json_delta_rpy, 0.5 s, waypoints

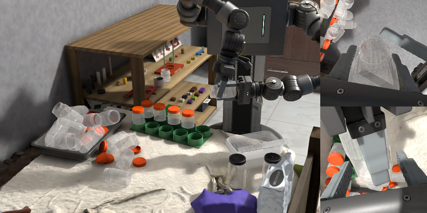R 491 -97 272, 7 -25 -97, 97 25 0, 72. L 490 -89 267, 23 -97 0, 21 5 98, 54. Base. Camera 1963 1 923, -88 -20 -44, -20 98 -5

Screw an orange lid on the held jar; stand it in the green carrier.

{"right": {"position": {"x": 2.2, "y": -10.2, "z": -0.2}, "rotation": {"roll": -0.2, "pitch": 0.1, "yaw": 0.0}}, "left": {"position": {"x": -9.0, "y": 36.4, "z": 0.6}, "rotation": {"roll": 0.1, "pitch": 0.0, "yaw": 0.1}, "grip": 0.41}}
